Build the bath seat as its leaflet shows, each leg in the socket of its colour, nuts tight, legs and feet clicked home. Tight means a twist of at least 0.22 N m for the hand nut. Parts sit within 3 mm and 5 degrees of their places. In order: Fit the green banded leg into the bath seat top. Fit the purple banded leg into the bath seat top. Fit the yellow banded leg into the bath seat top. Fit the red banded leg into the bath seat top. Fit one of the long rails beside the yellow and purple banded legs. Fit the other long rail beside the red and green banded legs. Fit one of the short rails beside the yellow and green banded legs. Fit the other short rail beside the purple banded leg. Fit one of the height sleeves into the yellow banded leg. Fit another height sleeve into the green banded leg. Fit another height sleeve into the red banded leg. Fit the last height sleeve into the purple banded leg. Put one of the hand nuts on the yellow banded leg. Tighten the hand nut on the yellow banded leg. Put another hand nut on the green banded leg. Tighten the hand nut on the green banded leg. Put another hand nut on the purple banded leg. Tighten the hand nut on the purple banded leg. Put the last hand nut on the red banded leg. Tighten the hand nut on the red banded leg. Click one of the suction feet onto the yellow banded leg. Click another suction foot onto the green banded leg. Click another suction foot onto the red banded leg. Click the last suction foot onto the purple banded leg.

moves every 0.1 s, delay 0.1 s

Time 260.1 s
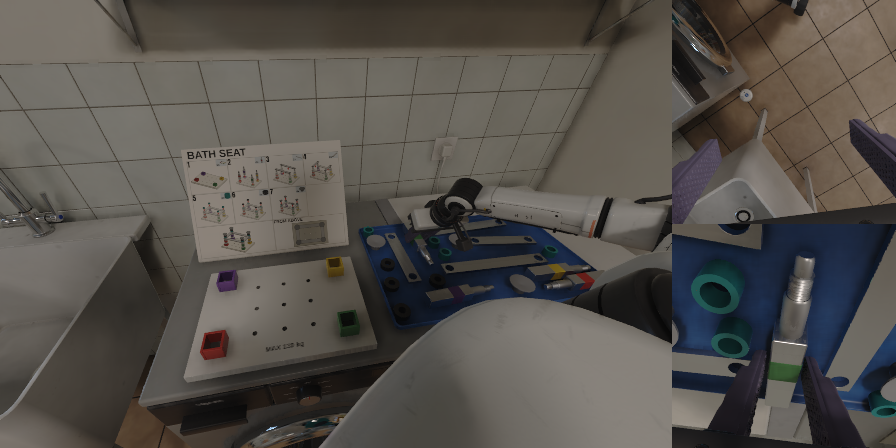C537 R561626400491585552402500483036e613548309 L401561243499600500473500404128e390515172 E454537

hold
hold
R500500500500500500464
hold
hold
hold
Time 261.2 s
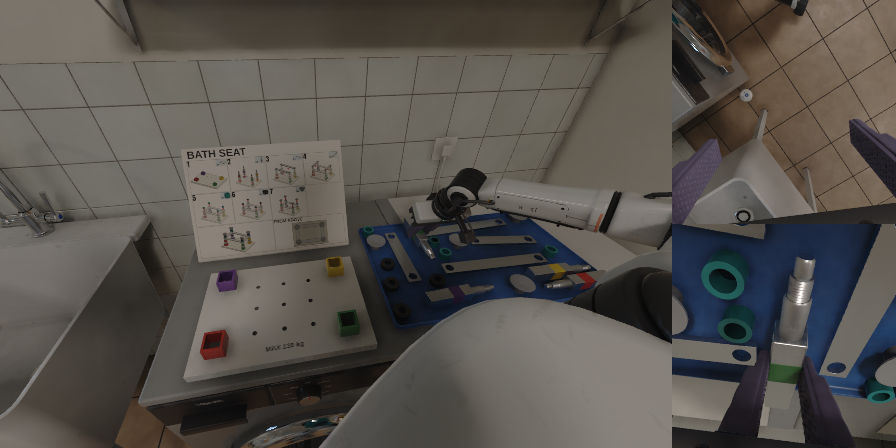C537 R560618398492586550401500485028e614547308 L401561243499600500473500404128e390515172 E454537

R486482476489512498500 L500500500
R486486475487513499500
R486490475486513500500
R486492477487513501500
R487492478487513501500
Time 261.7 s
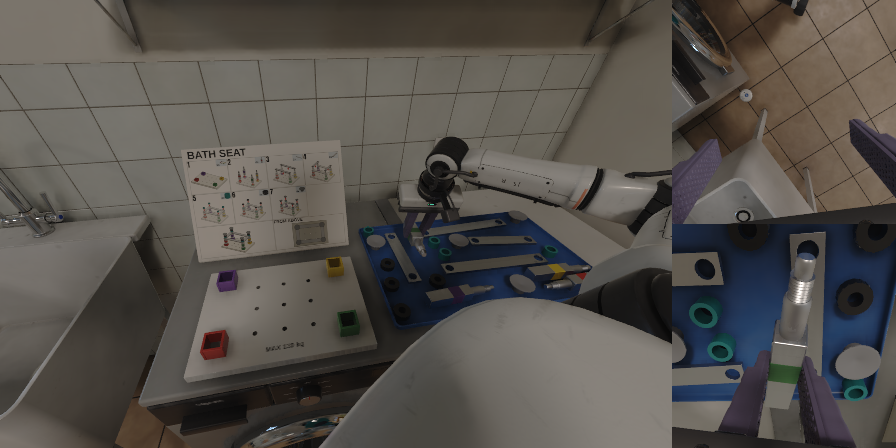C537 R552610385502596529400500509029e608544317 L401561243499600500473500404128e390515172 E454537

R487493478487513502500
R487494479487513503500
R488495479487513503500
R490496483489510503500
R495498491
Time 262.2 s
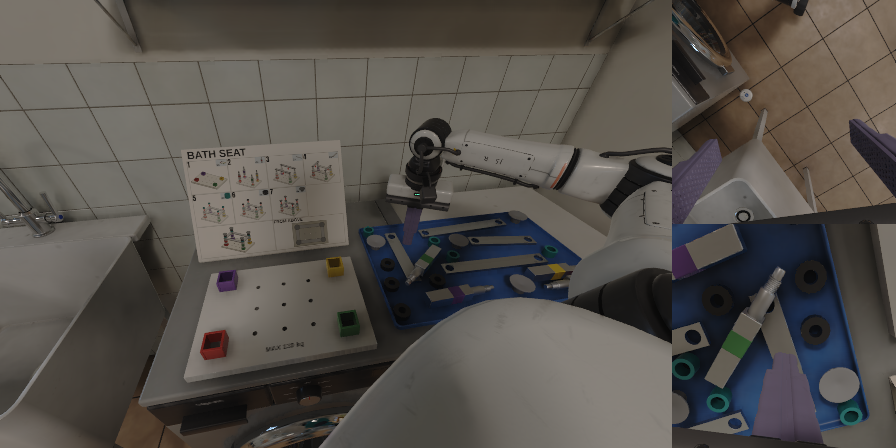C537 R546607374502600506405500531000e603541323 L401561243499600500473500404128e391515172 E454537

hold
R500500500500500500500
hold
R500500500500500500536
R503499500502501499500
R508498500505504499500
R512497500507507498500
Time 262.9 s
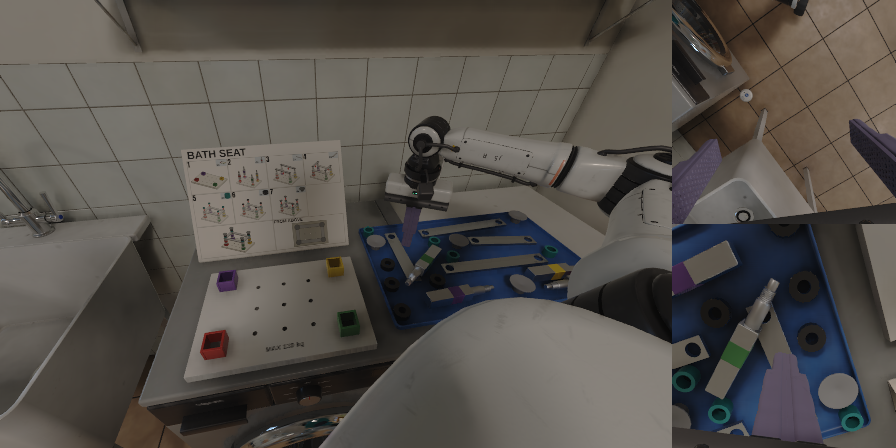C537 R546607373503600507406500534015e605542321 L401561243500600500473500404128e391515172 E454537

R514498501509509496500
R514499501510510495500
R514499501511510494500
R515500501511511494500
R515501501511511494500
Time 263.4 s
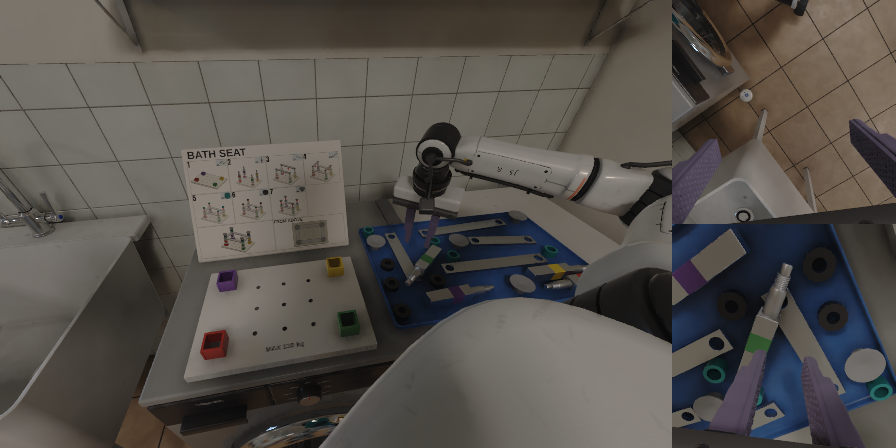C537 R554606373513596524413500550036e609544316 L401561243500600500473500404128e390515172 E454537

R514503501509510494500
R512504500508508494500
R510504500506507494500
R509505500505505496500
R506504500503503498500
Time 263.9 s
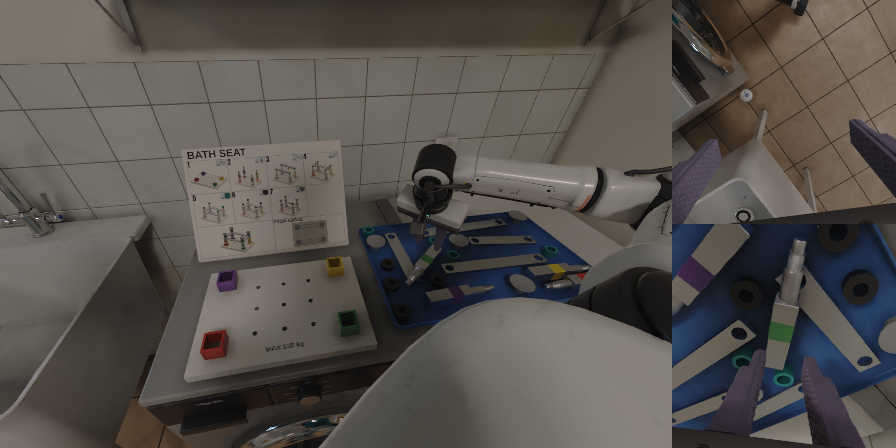C537 R561607374528589535423499563036e609543316 L401561243499600500473500404128e390515172 E454537

hold
hold
R499503500
R499515500501500502500
R500527500502500504500e505504493
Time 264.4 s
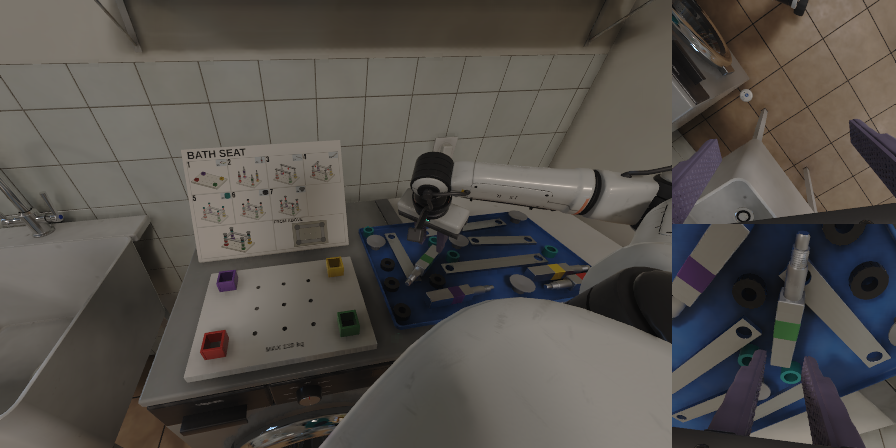C537 R562609374529588537424498565036e609543316 L401561243499600500473500404128e391515172 E454537

R500530500
R499528500
R500521500
R500512500500500501500
R500506500
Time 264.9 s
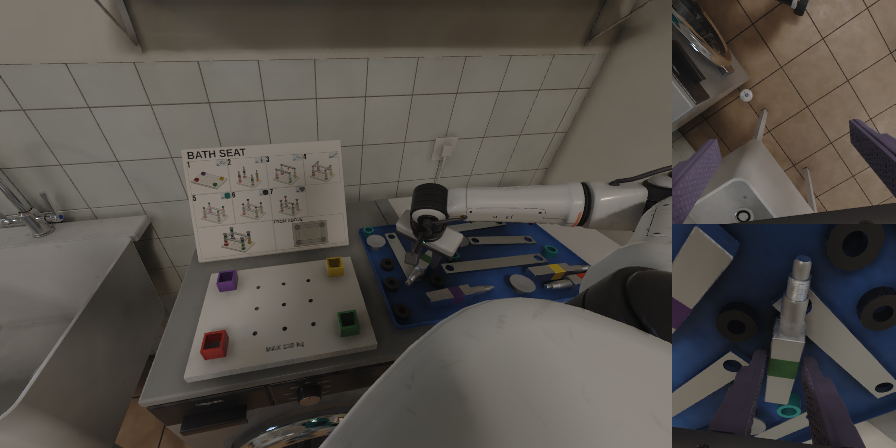C537 R562623374527589538424495565036e609543316 L401561243500600500473500404128e391515172 E454537

R500504500
R500502500
hold
hold
R500500500500500500464
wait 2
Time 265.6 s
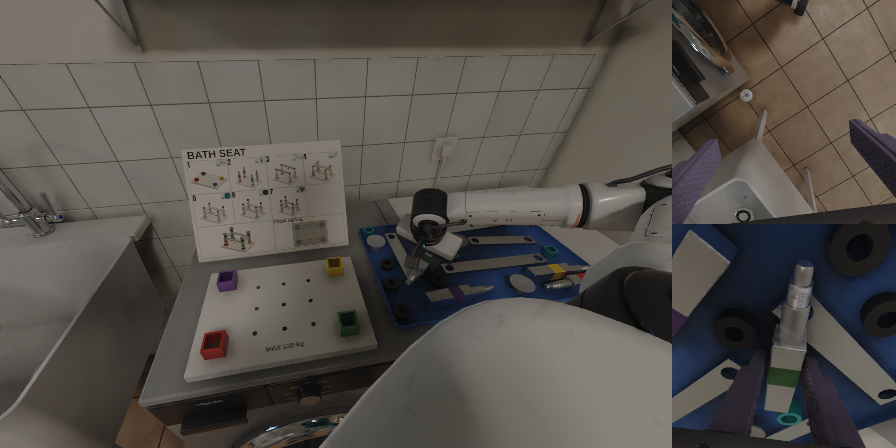C537 R562625374526589538424495565036e609543316 L401561243500600500473500404128e391515172 E454537

hold
hold
hold
R500493500
R500482500
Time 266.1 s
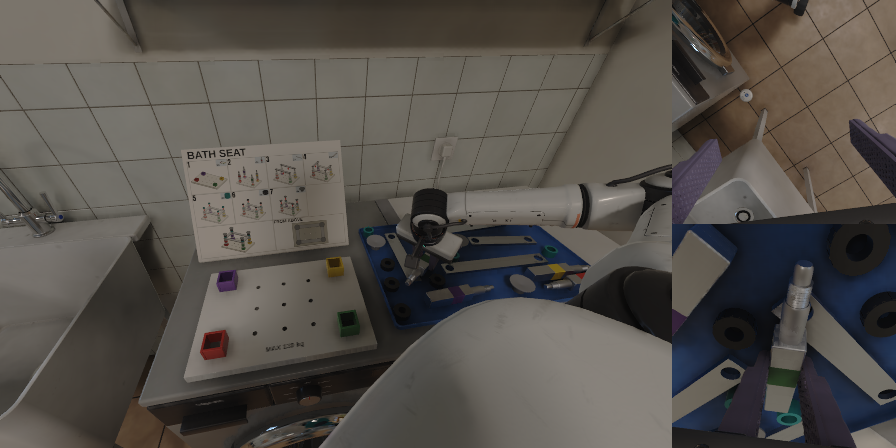C537 R562623374526589538424495565028e609543316 L401561243500600500473500404128e390515172 E454537

R495474495498501502500
R487472487494504506500
R482476482491506508500
R480482481489506510500e498504502
R480487481488507511500e497505503
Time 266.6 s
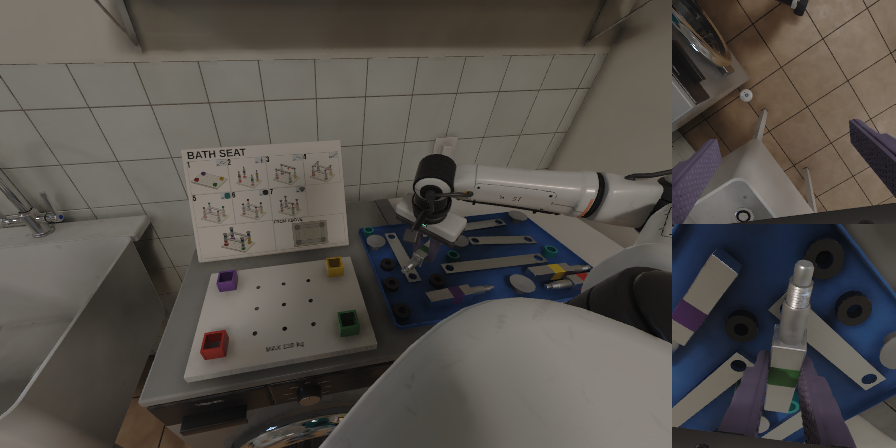C537 R555611367517595525429494571028e610544315 L401561243500600500473500404128e391515172 E454537

R480490480488507512500
R480491481489507512500
R481491482489507512500
R481491484489507513500
R482492484490507514500
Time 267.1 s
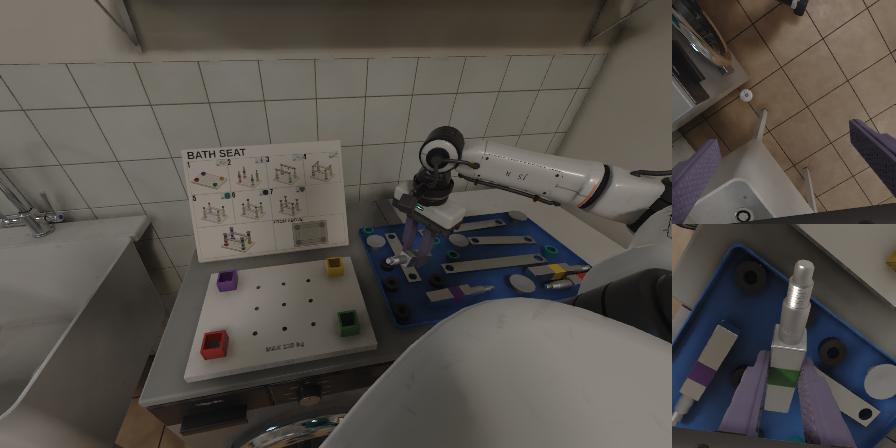C537 R544606357497600503441496581027e610545315 L401561243500600500473500404128e391515172 E454537

R482493484491507514500
R481493484491507513500
R481493485491507513500e505508492
R481493485491507514500e505512490
R482493485492507515500e506511487
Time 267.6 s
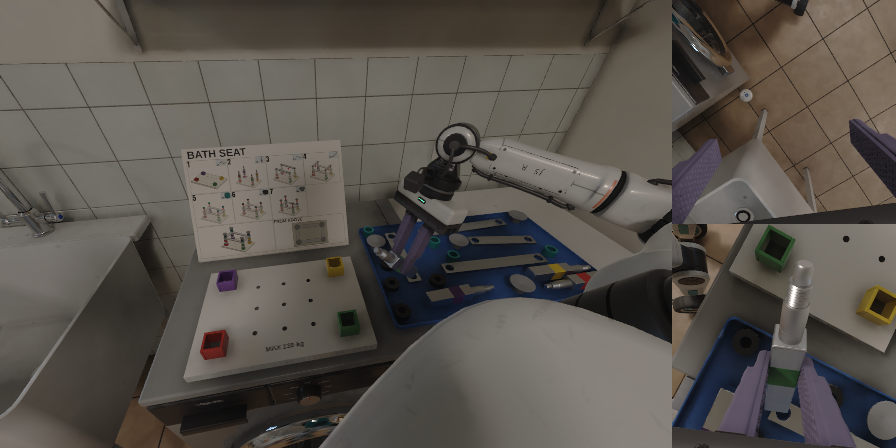C537 R534602348471595488454497589027e612549310 L401561243500600500473500404128e391515172 E454537

R482493485492507515500
R481493484492507515500
R480493485493507515500
R480493485494507515500
R480493484494507515500e506516480
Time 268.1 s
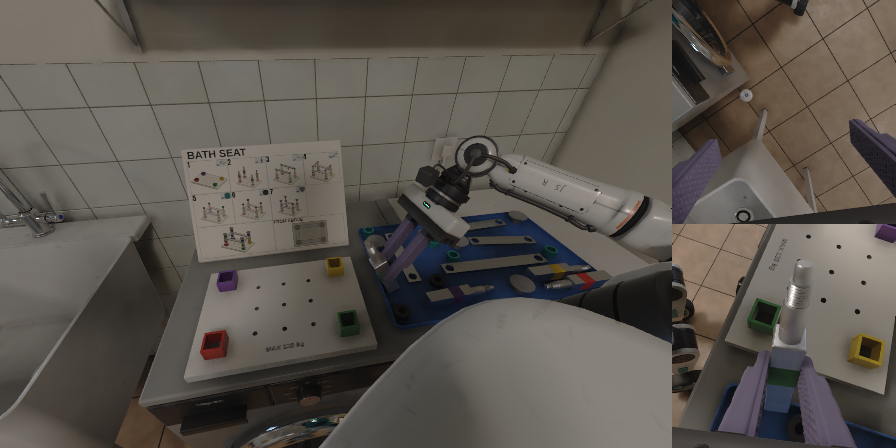C537 R523598340443580482467498594028e616554302 L401561243500600500473500404128e390515172 E454537

R480493484494507515500e505518479
R478493483495506516500e504517478
R478494483495506515500e503516478
R479495483496506513500
R482497485497505511500
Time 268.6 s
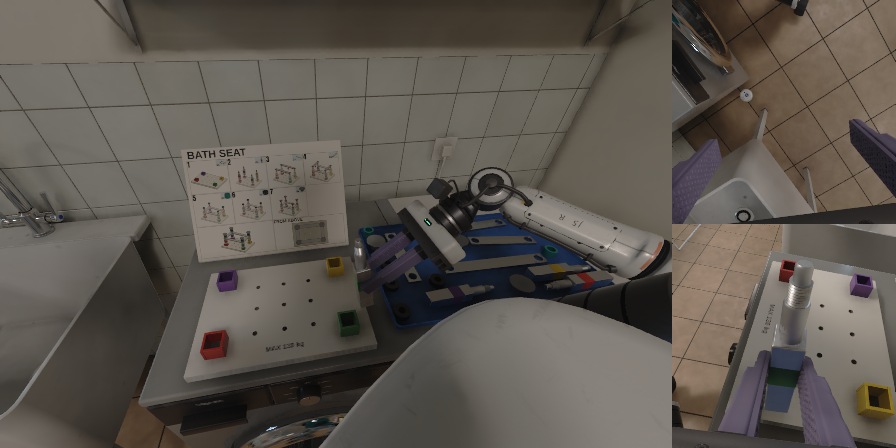C537 R510595330420558484480500598028e618563290 L401561243499600500473500404128e390515172 E454537

R485499487498503509500
R489500491498502506500
R495500496499501502500
hold
hold
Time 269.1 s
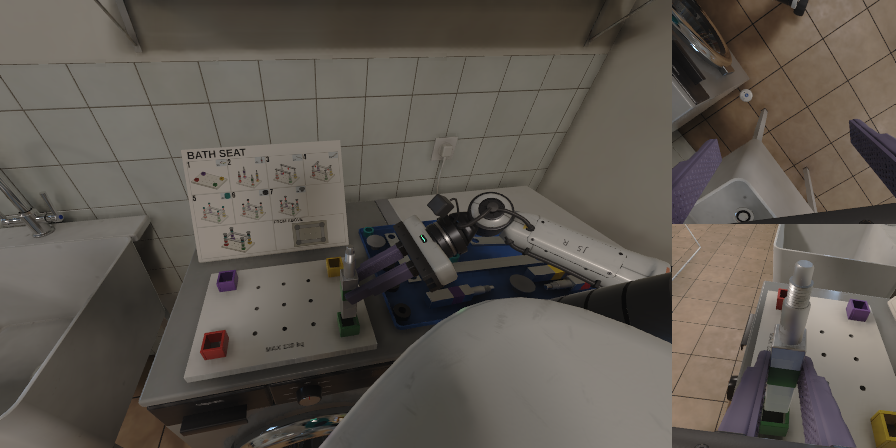C537 R507595327416552485482500598027e619566286 L401561243500600500473500404128e391515172 E454537

R501505500
R502510499
R502511499
R501510500e499504498
R500509500e498504500
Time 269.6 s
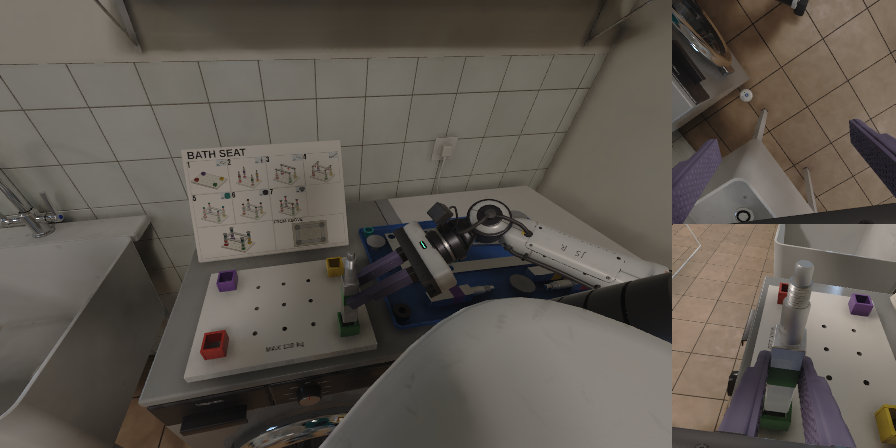C537 R507599326416552485482500598027e618566285 L401561243499600500473500404128e390515172 E454537

R500508500e499503499
R500510500
R500512500
R500512500
R500512500
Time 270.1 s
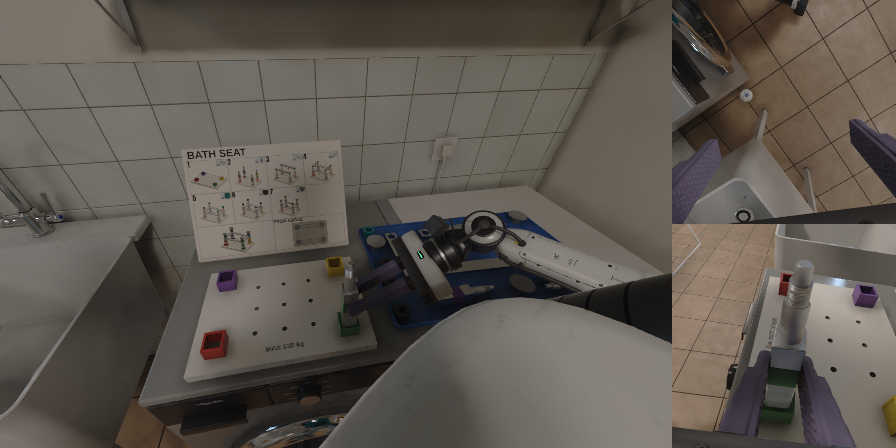C537 R507605326416552485482500598027e618567285 L401561243499600500473500404128e390515172 E454537

R501512500501500499500
R501512500501500498500
R501513500500500496500
R502517500500500495500e499499505
R502517501
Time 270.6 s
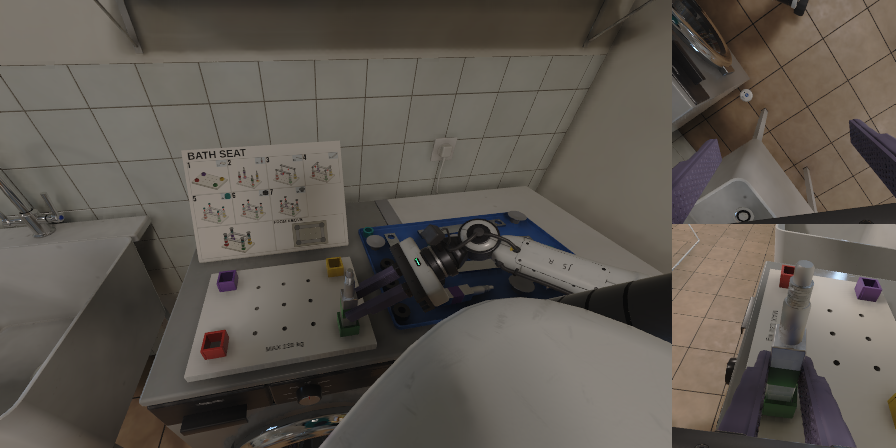C537 R507609327417553486483500599028e618568286 L401561243499600500473500404128e390515173 E454537

hold
R501514500
hold
R501511500
R501506500500500498500
R500501500500500499500
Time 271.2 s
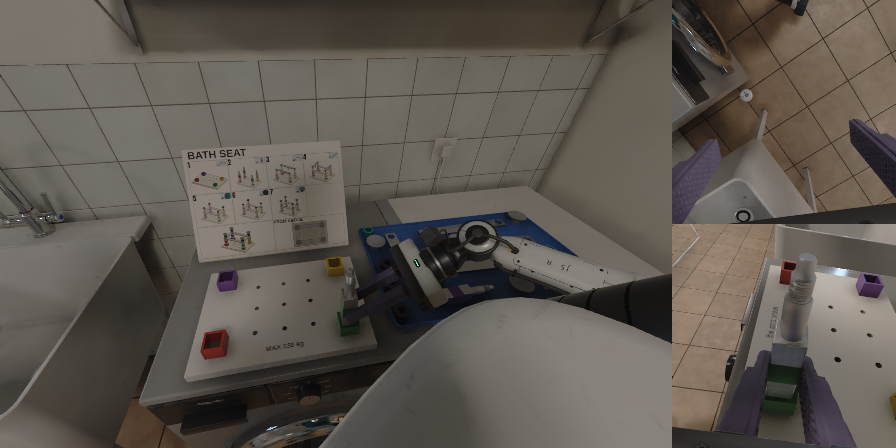C537 R507610327417554486483499598028e618568286 L401561243499600500473500404128e390515172 E454537

R500499500500500500500
R500497500
hold
hold
R500497500500500500515
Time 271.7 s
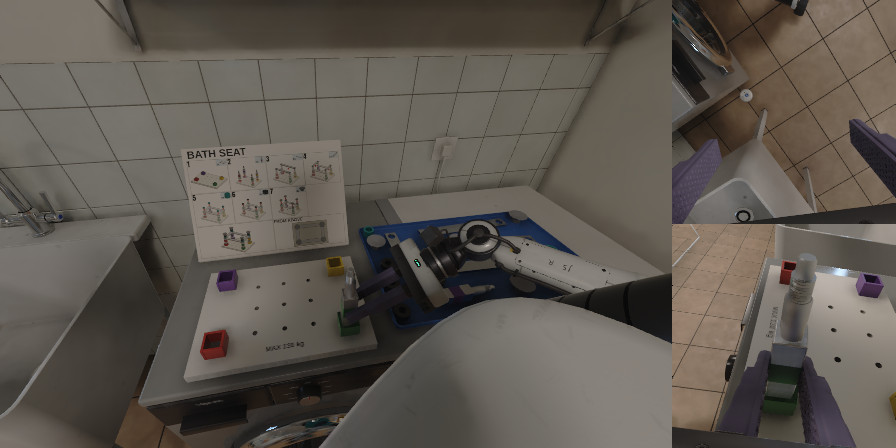C537 R507609326417554485482499598027e618567285 L401561243500600500473500404128e391515172 E454537

hold
hold
hold
hold
hold
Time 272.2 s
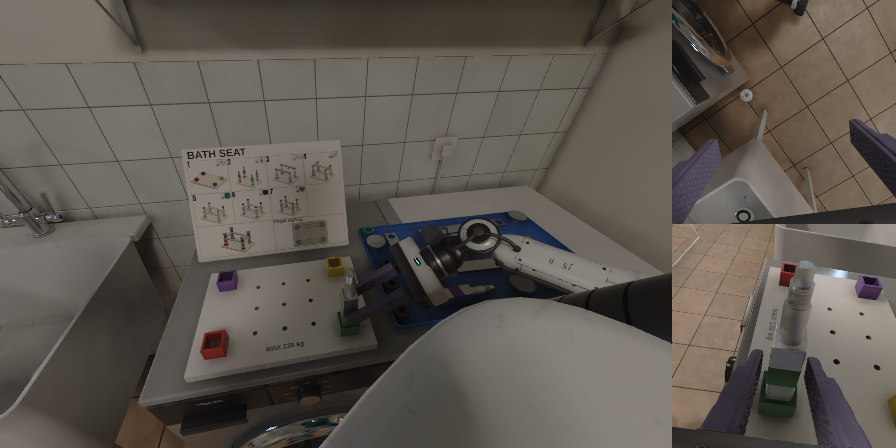C537 R507608326417554486482499598042e618567285 L401561243499600500473500404128e391515172 E454537

R506498501
R515491502e505492492
R525485504e507488487
R532480505
R538480508
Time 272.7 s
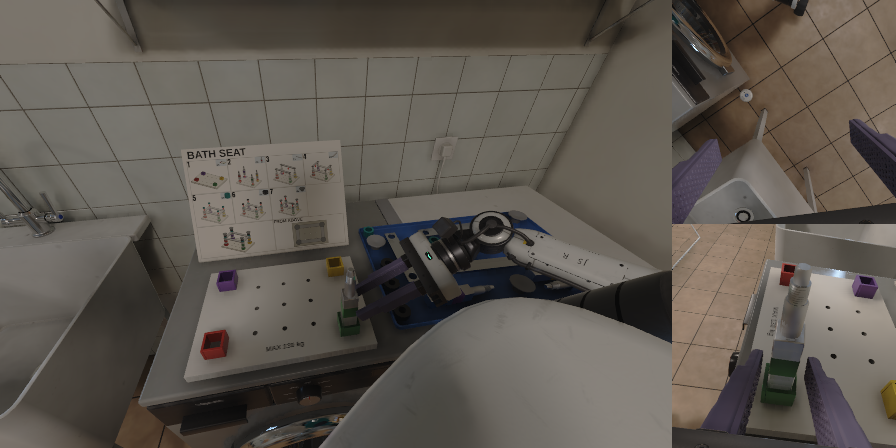C537 R515604328417554486483499598042e621564279 L401561243500600500473500404128e391515172 E454537

R543486511500499498500
R546494514500499495500e502495494
R547501517501499493500e502495498
R547506518502498492500e502492504
R547510518501498491500e502491508
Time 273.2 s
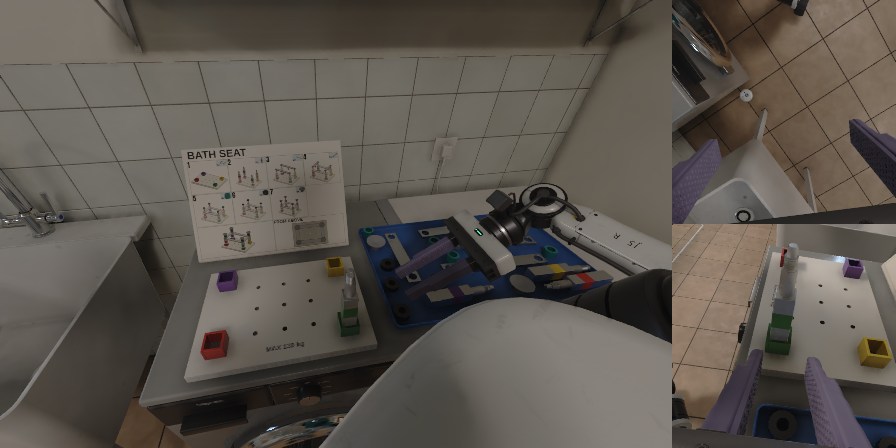C537 R539599335421560486482499598042e622560276 L401561243500600500473500404128e390515172 E454537

R547514518501498491500e501492510
R546517518501498491500e501492510
R541518517502499492500e500494510
R535519515502499493500
R528519511501499495500
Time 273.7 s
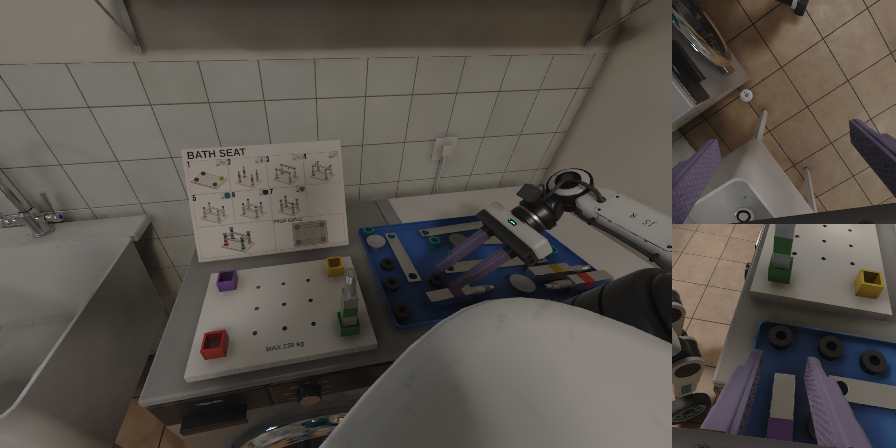C537 R563607344431571485479500598042e622557281 L401561243500600500473500404128e390515172 E454537

R520517508500500496500
R512512505
R505506502
hold
hold
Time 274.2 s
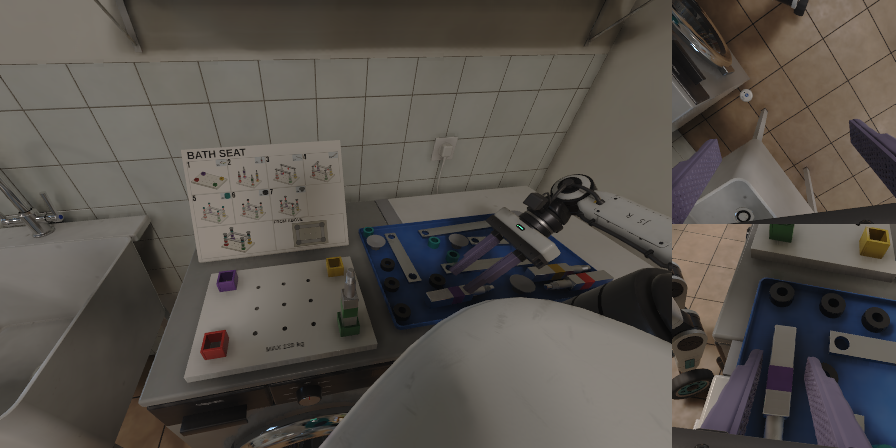C537 R571613347435574485478500598042e622556283 L401561243500600500473500404128e391515172 E454537

hold
R500511500500499500494
R500521499
R500523500e498508500
R500520500e498508500
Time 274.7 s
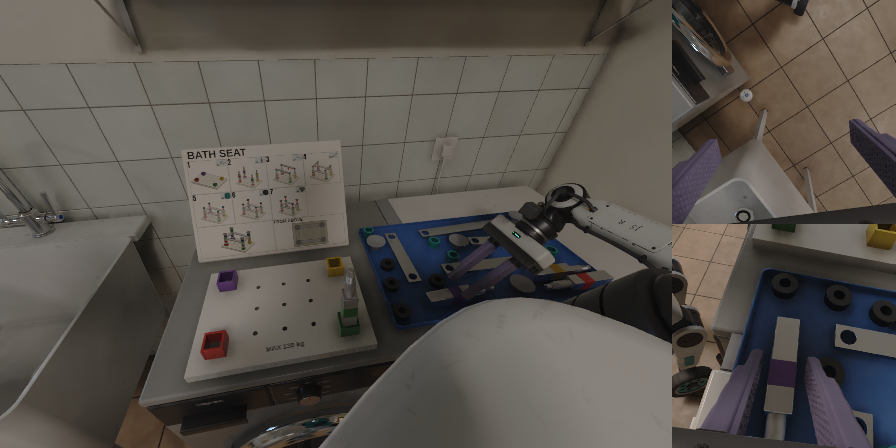C537 R571620347435574484477500597041e621558284 L401561243500600500473500404128e390515172 E454537

R500515500e498506501
R500511500
R501507500
R501504501
R500502500
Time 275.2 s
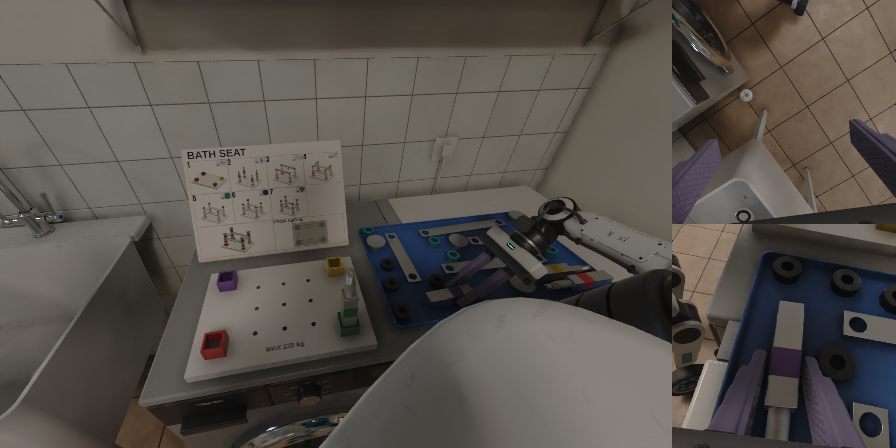C537 R571626347435574485478500597036e621560284 L401561243499600500473500404128e390515172 E454537

hold
hold
hold
R500500501501500500464
hold
R500500500500500500500
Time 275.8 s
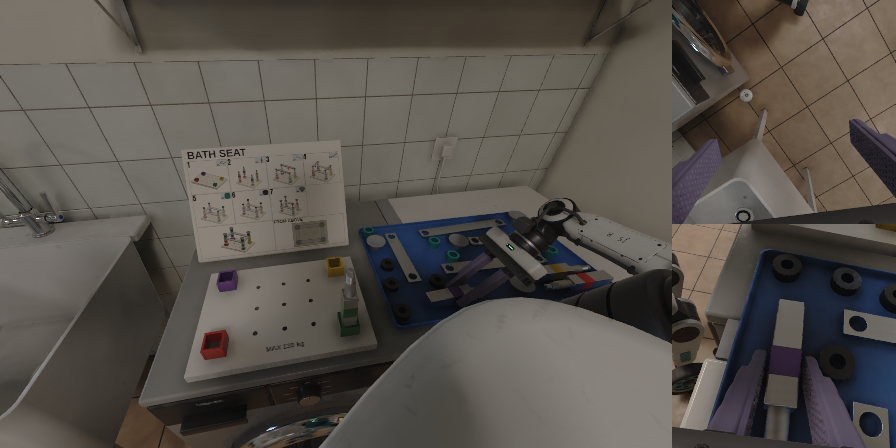C537 R571626347435574485477500597036e621560284 L401561243500600500473500404128e390515172 E454537

hold
hold
hold
R500493500
R500481500
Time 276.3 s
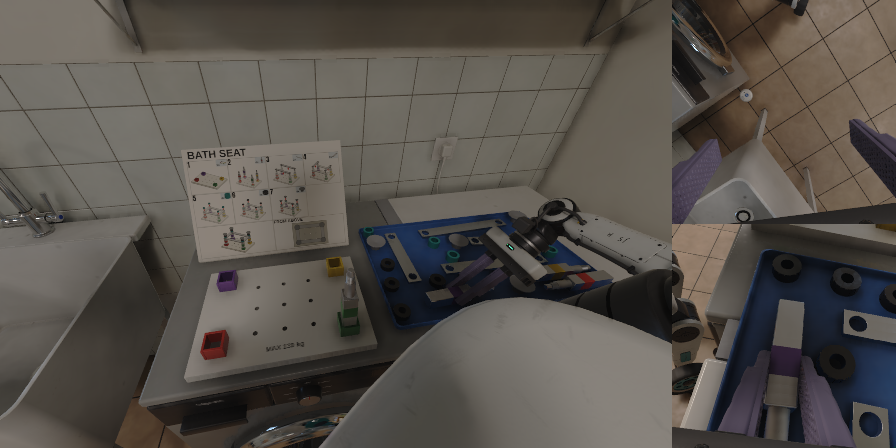C537 R571625347435574485477500597028e621560284 L401561243499600500473500404128e390515172 E454537

R491474499500498498500
R475473499501494495500
R463477499502491492500e499489516
R457482499503489489500e496488525
R457486499505488489500e493488530
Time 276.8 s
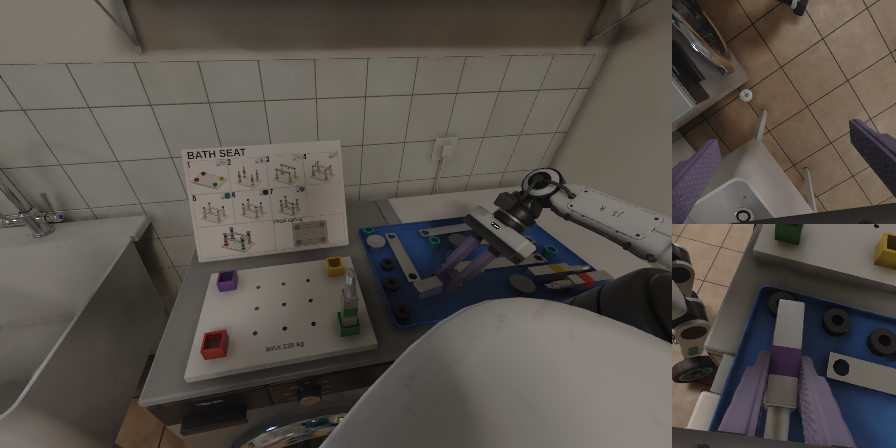C537 R557612347447582480466500594027e621553290 L401561243499600500473500404128e390515172 E454537

R460488500505487489500e489487536
R463490500505487489500e486486538
R464492500506487489500e483487538
R466493501507488490500
R467493501508488490500
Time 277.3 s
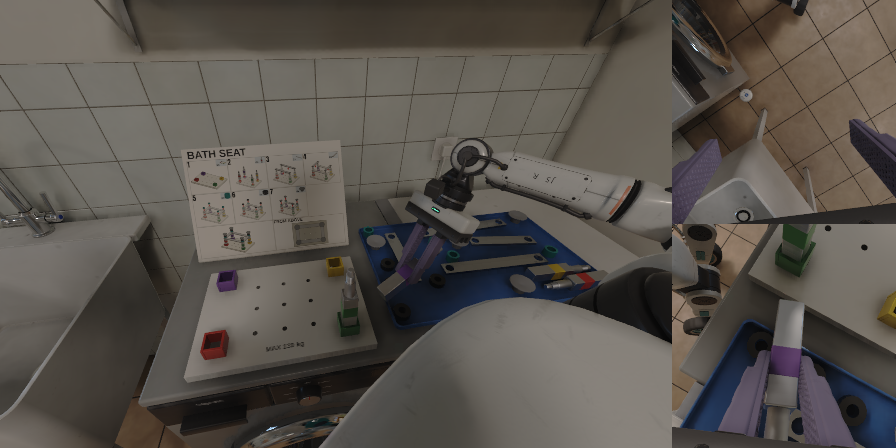C537 R536607347471594480444500583027e612546311 L401561243499600500473500404128e391515172 E454537

R468493501508487490500
R469494502508487490500
R470495502509487491500
R470495502510487492500
R470494503510488492500
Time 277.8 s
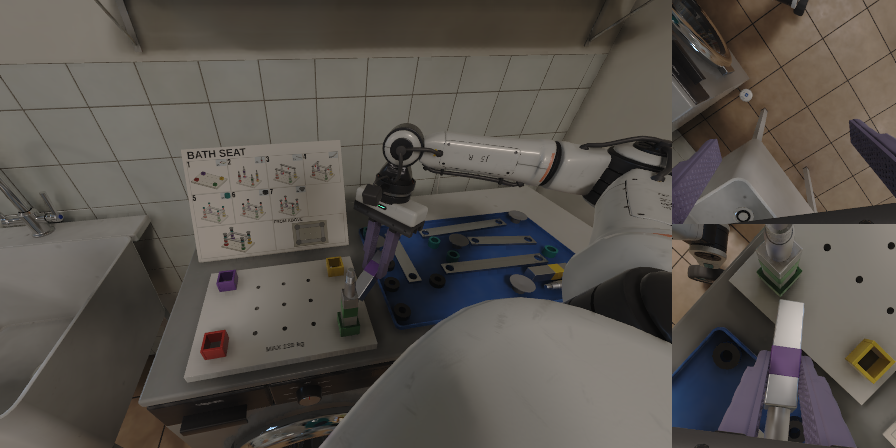C537 R519604348493599493425500567027e595538330 L401561243499600500473500404128e391515172 E454537

R470494503510488492500
R469495503510487493500
R469495503511487493500e458484519
R469494504511487494500
R469494504512487495500
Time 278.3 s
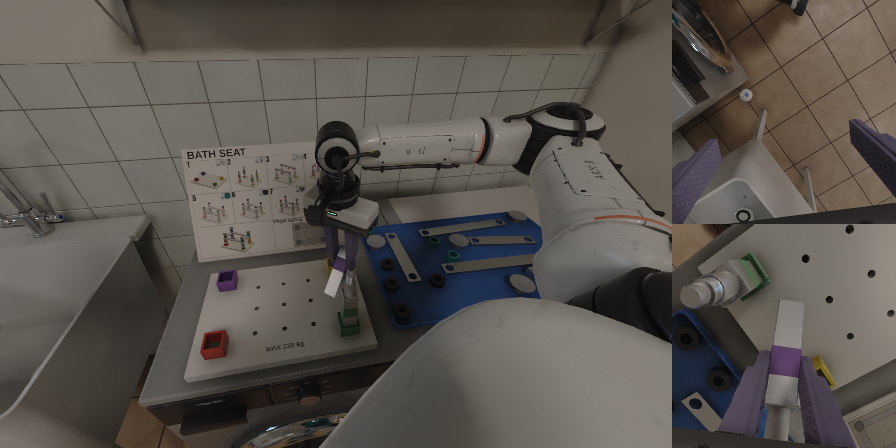C537 R502601350507599513412500547027e573530341 L401561243499600500473500404128e391515172 E454537

R468495504512488495500
R467495504512488495500
R466495504512487496500
R465495503513487497500
R464494503513487497500
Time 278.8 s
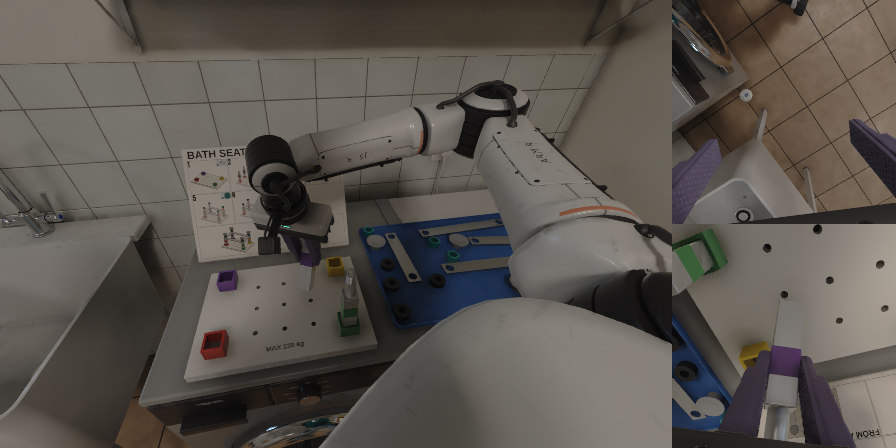C537 R484599352509592538403500524027e550525345 L401561243499600500473500404128e391515172 E454537

R462494504513487498500
R460495504513487499500
R458495504513487499500
R456495503513487500500e461494490
R452495503513487501500
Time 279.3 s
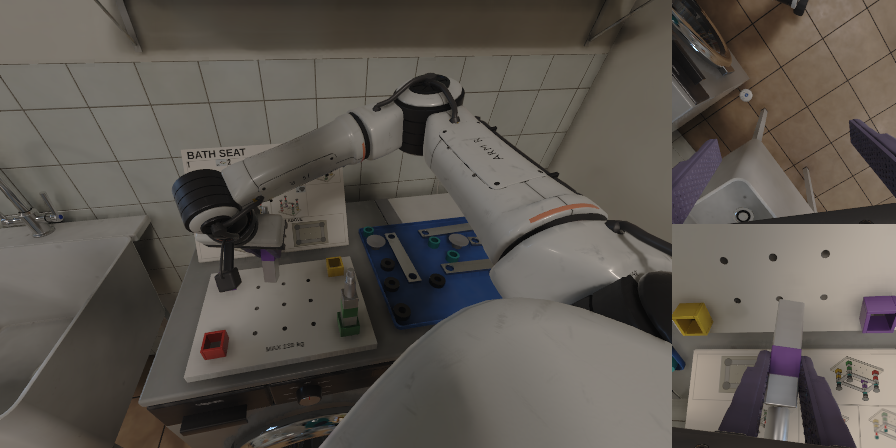C537 R461596354500580560400500500027e528523342 L401561243499600500473500404128e391515172 E454537

R452495503512488501500
R455497502510490501500
R462499501508492502500
R471500501506494502500
R482500501504496501500
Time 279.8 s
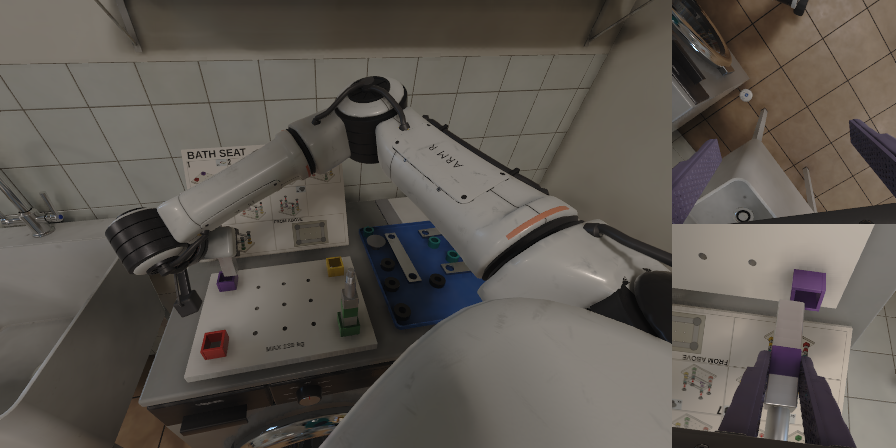C537 R439595355488568572401500483027e512524336 L401561243499600500473500404128e391515172 E454537

R492500500
hold
hold
hold
R501504501
R501508502499500500500
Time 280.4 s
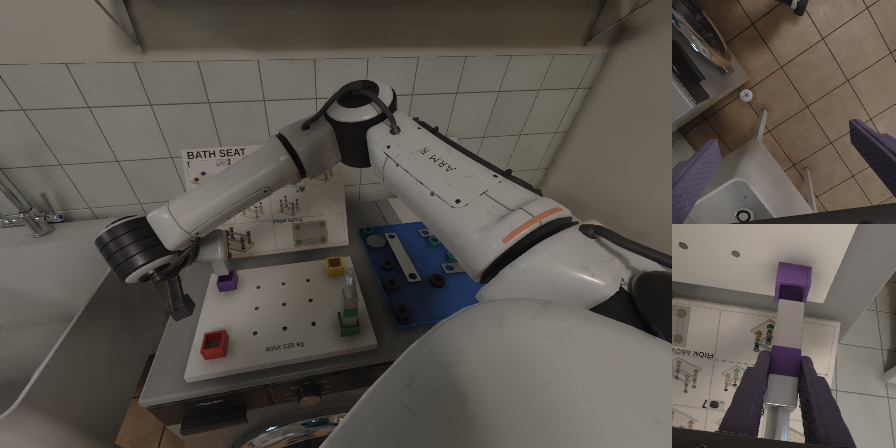C537 R437595355486567573402500482027e510524335 L401561243499600500473500404128e391515172 E454537

R501510501
R501509500
R500508500
R500508500
R500511500
